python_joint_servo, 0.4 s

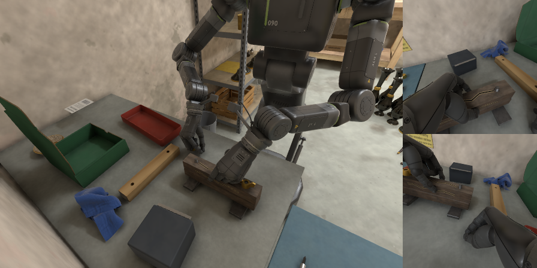R joints 27 40 -56 102 20 -47 75, 461 -121 815, 5 42 -91, 99 -11 0, 0, tips 16 39 125, 17 51 125, 6 43 74, -10 41 66, -21 39 59. L joints 33 11 -36 81 27 -55 44, 561 10 872, 1 -50 -87, -100 -1 -1, 24, tips 15 -18 125, 16 -69 125, 6 -45 63, -10 -42 56, -22 -42 51. Torso joints 371. Base. Camera 876 224 1354, -59 -48 -65, -57 82 -8
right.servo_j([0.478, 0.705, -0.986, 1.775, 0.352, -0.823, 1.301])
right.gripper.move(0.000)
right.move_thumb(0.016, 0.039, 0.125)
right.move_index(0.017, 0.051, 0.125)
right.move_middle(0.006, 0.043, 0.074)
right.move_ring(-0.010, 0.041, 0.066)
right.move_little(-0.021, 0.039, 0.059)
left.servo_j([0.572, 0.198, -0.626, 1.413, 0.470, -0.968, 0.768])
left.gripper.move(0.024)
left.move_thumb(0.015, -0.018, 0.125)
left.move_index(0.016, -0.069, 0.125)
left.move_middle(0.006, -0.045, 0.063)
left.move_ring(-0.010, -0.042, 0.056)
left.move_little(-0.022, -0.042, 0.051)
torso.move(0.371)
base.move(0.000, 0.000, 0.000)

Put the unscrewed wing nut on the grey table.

right.servo_j([0.481, 0.708, -0.983, 1.790, 0.356, -0.837, 1.302])
right.gripper.move(0.044)
right.move_thumb(0.015, 0.004, 0.124)
right.move_index(0.015, 0.088, 0.124)
right.move_middle(0.006, 0.043, 0.075)
left.servo_j([0.631, 0.252, -0.658, 1.458, 0.580, -1.014, 0.720])
left.gripper.move(0.027)
left.move_thumb(0.015, -0.015, 0.125)
left.move_index(0.016, -0.073, 0.126)
left.move_ring(-0.010, -0.042, 0.057)
